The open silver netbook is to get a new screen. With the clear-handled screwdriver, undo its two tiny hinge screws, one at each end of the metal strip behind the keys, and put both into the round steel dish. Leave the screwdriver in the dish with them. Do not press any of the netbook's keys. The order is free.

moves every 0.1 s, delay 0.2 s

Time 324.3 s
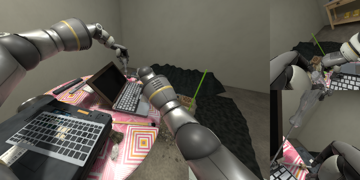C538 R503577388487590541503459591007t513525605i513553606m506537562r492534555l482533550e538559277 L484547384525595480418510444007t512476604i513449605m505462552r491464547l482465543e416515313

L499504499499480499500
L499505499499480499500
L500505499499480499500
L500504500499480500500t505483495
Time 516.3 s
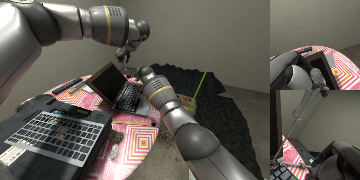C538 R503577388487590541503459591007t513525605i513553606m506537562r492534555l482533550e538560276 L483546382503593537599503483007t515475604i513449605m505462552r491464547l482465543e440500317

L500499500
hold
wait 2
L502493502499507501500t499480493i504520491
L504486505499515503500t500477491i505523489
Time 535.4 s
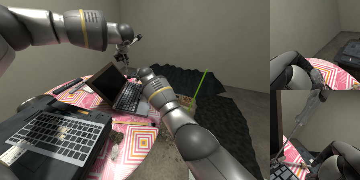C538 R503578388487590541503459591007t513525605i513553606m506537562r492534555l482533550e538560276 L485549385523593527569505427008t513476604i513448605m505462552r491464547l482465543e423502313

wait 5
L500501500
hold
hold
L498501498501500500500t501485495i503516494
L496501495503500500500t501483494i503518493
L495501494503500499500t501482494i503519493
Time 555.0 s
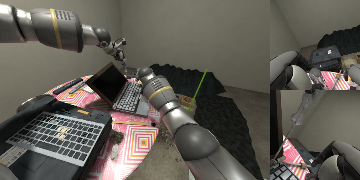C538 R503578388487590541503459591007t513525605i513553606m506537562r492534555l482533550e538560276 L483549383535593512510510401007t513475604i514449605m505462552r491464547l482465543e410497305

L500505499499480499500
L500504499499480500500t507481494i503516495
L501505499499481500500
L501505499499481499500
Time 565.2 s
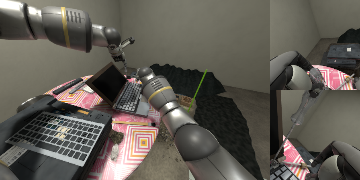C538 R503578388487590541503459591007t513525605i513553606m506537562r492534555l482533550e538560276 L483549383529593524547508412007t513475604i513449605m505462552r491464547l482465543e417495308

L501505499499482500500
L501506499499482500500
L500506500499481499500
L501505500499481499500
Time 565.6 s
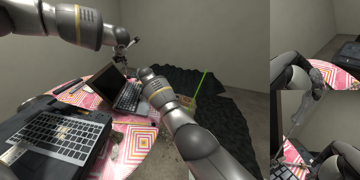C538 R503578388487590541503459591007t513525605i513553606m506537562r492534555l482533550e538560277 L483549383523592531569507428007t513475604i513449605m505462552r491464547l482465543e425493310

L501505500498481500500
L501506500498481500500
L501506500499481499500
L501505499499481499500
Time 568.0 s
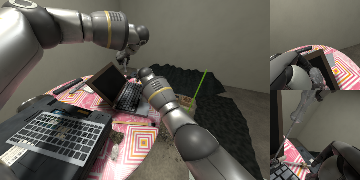C538 R503579388487590541503459591007t513525605i513553606m506537562r492534555l482533550e538560276 L482550382503593537599503483007t514475604i513449605m505462552r491464547l482465543e440501317

L503501501
L504501501
L503501501e501507502
hold
hold
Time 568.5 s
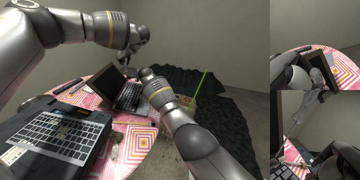C538 R503579388487590541503459591007t513525605i513553606m506537562r492534555l482533550e538560276 L484550383503593537599503483007t514475604i513449605m505462552r491464547l482465543e441503318

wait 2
L499503500
L498503499500502499500
L498504500500508500500
L499504501501515501500t500480492
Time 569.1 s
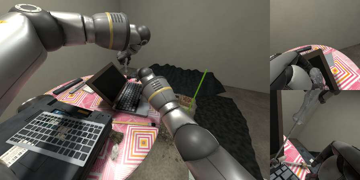C538 R503579388487590541503459591007t513525605i513553606m506537562r492534555l482533550e538560276 L484550383504593537598503483007t514475604i513449605m505462552r491464547l482465543e440503318

L499504501501519501500
L499504501500520501500
L499504501500519501500
L499504501500519501500
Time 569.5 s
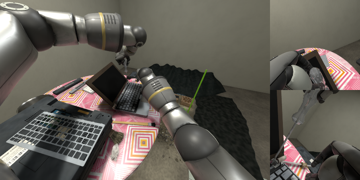C538 R503579388487590541503459591007t513525605i513553606m506537562r492534555l482533550e538560276 L483550383511592537592504461007t513475604i513449605m505462552r491464547l482465543e432502316

L499504501500520501500
L499504501500519501500
L499504502500519501500
L499504502500520501500
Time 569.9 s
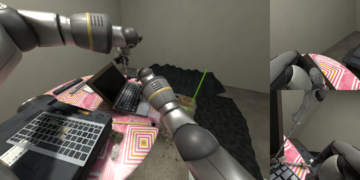C538 R503579388487590541503459591007t513525605i513553606m506537562r492534555l482533550e538560276 L483550383520592533577506436007t513475604i513449605m505462552r491464547l482465543e423503314

L499504501500520501500
L499504501500519501500
L499504502500519501500
L500505501500519501500
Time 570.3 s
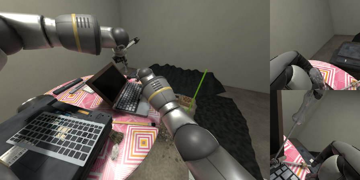C538 R503579388487590541503459591007t513525605i513553606m506537562r492534555l482533550e538560276 L483550383528592527555508417007t513475604i513449605m505462552r491464547l482465543e415504311

L499505501500519501500
L499504501500520501500
L499504502500520501500
L499505502500519501500
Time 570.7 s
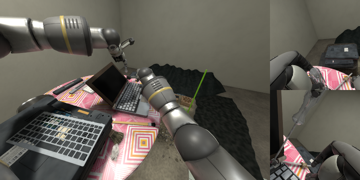C538 R503579388487590541503459591007t513525605i513553606m506537562r492534555l482533550e538560277 L483550383533593518529509405007t513475604i513449605m505462552r491464547l482465543e409506308

L500505501501519501500
L500504501501519501500
L499505502500519501500
L499505502500519501500
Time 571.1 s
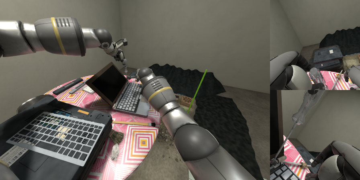C538 R503579388487590541503459591007t513525605i513553606m506537562r492534555l482533550e538560277 L484550383536593510500511401007t513475604i513449605m505462552r491464547l482465543e405508306

L499505502500519501500
L500505502500520501500
L500504501500520501500
L500504501500519502500
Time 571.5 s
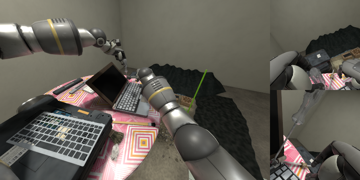C538 R503579388487590541503459591007t513525605i513553606m506537562r492534555l482533550e538560277 L484550383536593500471511405007t513475604i513449605m505462552r491464547l482465543e405510306

L501505501500519502500
L501505501501519501500
L500505501501519501500
L500505501500518501500
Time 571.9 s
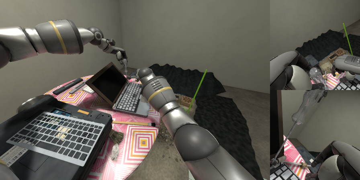C538 R503579388487590541503459591007t513525605i513553606m506537562r492534555l482533550e538560277 L484550383533594491445511417007t513475604i513449605m505462552r491464547l482465543e407514308

L501505501500512501500
hold
hold
hold
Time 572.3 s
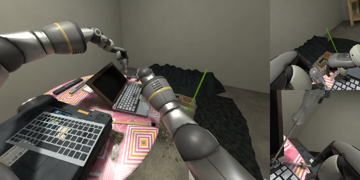C538 R503579388487590541503459591007t513525605i513553606m506537562r492534555l482533550e538560276 L484550384530594485429512431007t513475604i513449605m505462552r491464547l482465543e410515311

L497504500499500499500
L491504499499500496500
L490504499499496495500
L494503500499488497500
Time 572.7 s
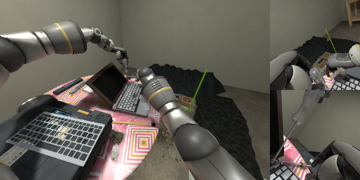C538 R503579388487590541503459591007t513525605i513553606m506537562r492534555l482533550e538560276 L483550383531594485429512431007t513475604i513449605m505462552r491464547l482465543e409516310

L498502500498483499500
L499502499498482500500
L499502499498481500500
L499501499498481499500
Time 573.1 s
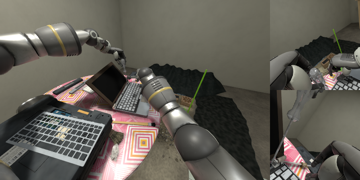C538 R503579388487590541503459591007t513525605i513553606m506537562r492534555l482533550e538560276 L481550383538592490444514419007t513475604i513449605m505462552r491464547l482465543e404514306

L499501499498481499500
L499501499499481499500
L500501499499481499500
L500501499498481499500
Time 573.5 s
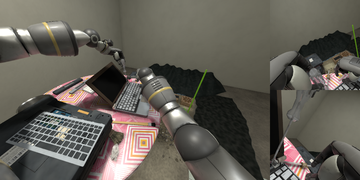C538 R503579388487590541503459591007t513525605i513553606m506537562r492534555l482533550e538560276 L481550383540591498469512406007t512475604i513449605m505462552r491464547l482465543e402510304

L500501499498482500500
L500501499498482500500t503480494
L501501500498481499500
L501501500498481499500
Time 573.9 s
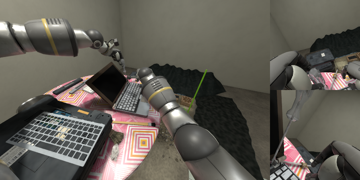C538 R503579388487590541503459591007t513525605i513553606m506537562r492534555l482533550e538560276 L480550383540591508497510401007t512475604i513449605m505462552r491464547l482465543e403506304

L501501499498481499500
L500501499498481499500
L500501500499486499500
L500501500500494500500
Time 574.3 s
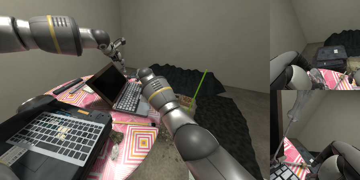C538 R503579388487590541503459591007t513525605i513553606m506537562r492534555l482533550e538560276 L481550383538591517526507404007t513475604i513449605m505462552r491464547l482465543e407503305

L500501500
hold
hold
L507501501499500504500
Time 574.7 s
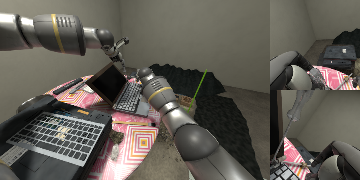C538 R503579388487590541503459591007t513525605i513553606m506537562r492534555l482533550e538560276 L480550383537591520535507406007t513475604i513449605m505462552r491464547l482465543e408503306

L519500501499499511500
L521501501499495512500
L511502500500488506500
R500500500 L502502500501483501500
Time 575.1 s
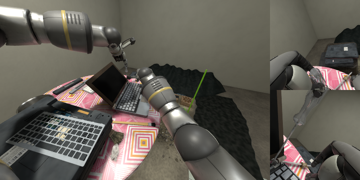C538 R503579388487590541503459591007t513525605i513553606m506537562r492534555l482533550e537560276 L486550383525595520537510407007t513475604i513449605m505462552r491464547l482465543e417499310

L500501500501482499500
L500501500501482499500
L500501499501481499500
L501502499501481499500
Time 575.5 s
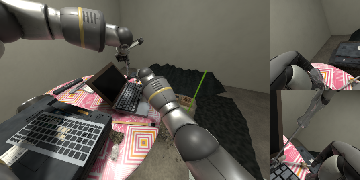C538 R503579388487590541503459591007t513525605i513553606m506537562r492534555l482533550e538560276 L486549383519594527559511420007t513475604i513449605m505462552r491464547l482465543e425496312

L501501500500482500500
L500501500500482500500
L500501500501482499500
L501501500501486499500
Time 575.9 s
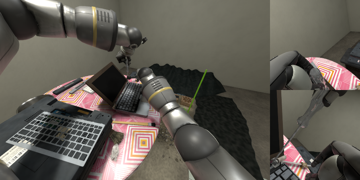C538 R503579388487590541503459591007t513525605i513553606m506537562r492534555l482533550e538560276 L486550383511594532580511440007t513475604i513449605m505462552r491464547l482465543e434495314

hold
L500501500
hold
hold
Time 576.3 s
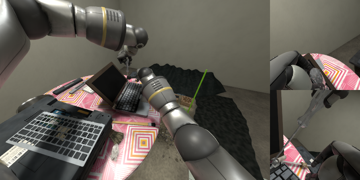C538 R503579388487590541503459591007t513525605i513553606m506537562r492534555l482533550e538560276 L487550383508593535587511451007t513475604i513449605m505462552r491464547l482465543e438495315

L496501500500500498500
L489501500500500494500t501481493i503519492
L488501500500505494500
L493501501500513497500
L498501501501518500500
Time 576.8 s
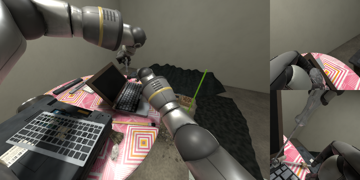C538 R503579388487590541503459591007t513525605i513553606m506537562r492534555l482533550e538560276 L484550383513593535587506450007t513475604i513449605m505462552r491464547l482465543e432496314

L499501501501519501500t501482494
L499501501500519501500
L499501501500519501500
L499501501501519501500
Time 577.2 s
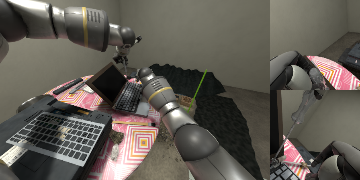C538 R503579388487590541503459591007t513525605i513553606m506537562r492534555l482533550e538560276 L483550383522593531571507430007t513475604i513449605m505462552r491464547l482465543e422497311

L500502501501519500500
L500502501500519500500
L500501501500519501500
L499501502501519501500
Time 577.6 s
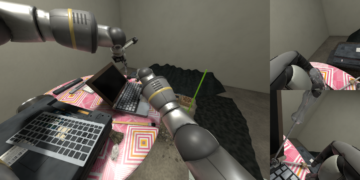C538 R503579388487590541503459591007t513525605i513553606m506537562r492534555l482533550e538560276 L483550383529593524547508412007t513475604i513449605m505462552r491464547l482465543e414499308

L499501502501519501500
L500501501500519501500
L500502501500519501500
L500502502500519501500
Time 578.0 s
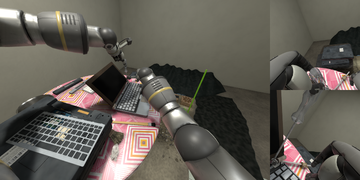C538 R503579388487590541503459591007t513525605i513553606m506537562r492534555l482533550e538560276 L483550383533593516520509402007t513475604i513449605m505462552r491464547l482465543e409501306

L500501502500519501500
L500502501500519500500
L500502501501519500500
L500502502501519501500
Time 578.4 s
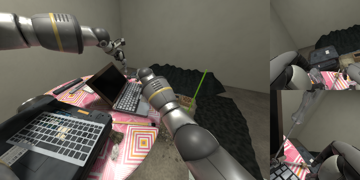C538 R503579388487590541503459591007t513525605i513553606m506537562r492534555l482533550e538560276 L483550383535593506490510401007t513475604i513449605m505462552r491464547l482465543e406504305

L501502502500519501500
L500501501500519501500
L500501501500519501500
L501501501500519501500
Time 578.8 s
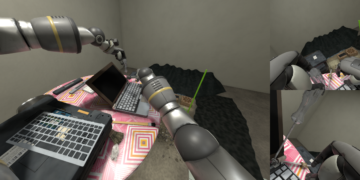C538 R503579388487590541503459591007t513525605i513553606m506537562r492534555l482533550e538560276 L483550383535594497462511408007t513475604i513449605m505462552r491464547l482465543e406508306

L502501501500519501500
L501501501501520501500
L501501500501520501500
L501501500500519501500
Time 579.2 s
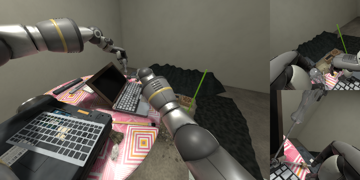C538 R503579388487590541503459591007t513525605i513553606m506537562r492534555l482533550e538560276 L483550383531594487437510423007t513475604i513449605m505462552r491464547l482465543e409512309

L502501501500519501500
L501501501501519501500
L501501500501519501500
L501501500500519501500
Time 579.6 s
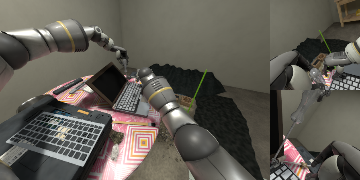C538 R503579388487590541503459591007t513525605i513553606m506537562r492534555l482533550e538560276 L484550383525595480417510445007t513475604i513449605m505462552r491464547l482465543e416515314

L501501501500519501500
L501501501501519501500
L501501500501519501500
L501501500500515501500
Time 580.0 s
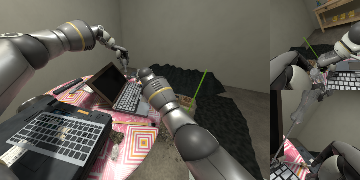C538 R503579388487590541503459591007t513525605i513553606m506537562r492534555l482533550e538560276 L484550383517595475405509471007t513475604i513449605m505462552r491464547l482465543e429516318

L501501500500507501500
hold
hold
hold
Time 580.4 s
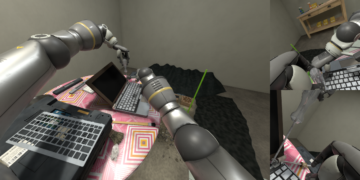C538 R503579388487590541503459591007t513525605i513553606m506537562r492534555l482533550e538560276 L484550383512595473401509488007t513475604i513449605m505462552r491464547l482465543e438517320

hold
L501502501
L501503501500496500500
L500503501500488500500
L498504500499482499500
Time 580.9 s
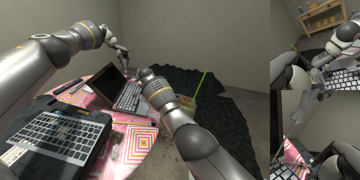C538 R503579388487590541503459591007t513525605i513553606m506537562r492534555l482533550e538560276 L484550383512596473401508487007t513475604i513449605m505462552r491464547l482465543e437517320

L498504500499481499500
L499503500500481499500
L499504500500481499500
L498504500499481499500
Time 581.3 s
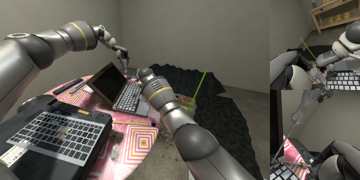C538 R503579388487590541503459591007t513525605i513553606m506537562r492534555l482533550e538560276 L484550384519595476408509463007t513475604i513449605m505462552r491464547l482465543e422516316

L499504500499481499500
L499504500499481499500
L499504499499481499500
L499504499500481499500
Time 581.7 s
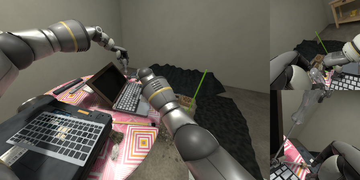C538 R503579388487590541503459591007t513525605i513553606m506537562r492534555l482533550e538560276 L484550384527595482422510438007t514475604i513449605m505462552r491464547l482465543e413514312

L499504499500481499500
L499504499499481499500
L499504500499481499500
L500504500499481499500
